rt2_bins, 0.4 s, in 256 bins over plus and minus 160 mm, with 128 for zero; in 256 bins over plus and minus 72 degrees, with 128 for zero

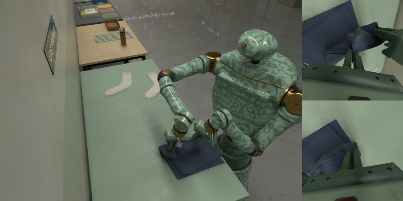R 527 -69 954, 18 -16 -97, 83 -50 23, 8. L 411 -35 960, 37 -42 -83, 48 -68 56, 8. Base. Camera 984 406 1791, -46 -63 -63, -80 61 -3

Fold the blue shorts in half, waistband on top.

0 128 124 128 128 128 128 241 127 124 128 128 128 128 238 129 133 128
